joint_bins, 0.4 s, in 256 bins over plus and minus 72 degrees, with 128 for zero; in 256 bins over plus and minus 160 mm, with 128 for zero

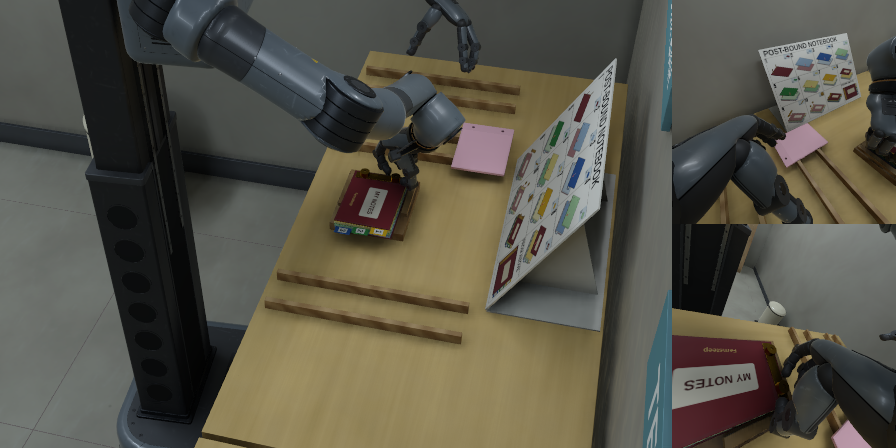R joints 63 29 -95 91 104 -44 -72, 387 48 43, 2 0 -100, -63 77 -1, 16, tips 17 24 108, 26 69 109, 6 44 75, -13 40 67. L joints -16 67 -8 118 85 -43 6, 435 298 158, -17 -45 -88, -96 27 5, 96, tips 17 12 122, 29 -105 124, 6 -107 125, -18 -107 121. Torso joints 851. Base. Camera 552 -1443 1288, -14 73 -67, 98 17 -2

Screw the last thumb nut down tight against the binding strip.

128 123 131 121 132 115 112 43 128 128 128 128 128 128 128 128 128 128 128 128 128 128 128 128 128 128 128 255 128 128 128 128 128 128 128 128 128 128 128 128 128 128 128 128
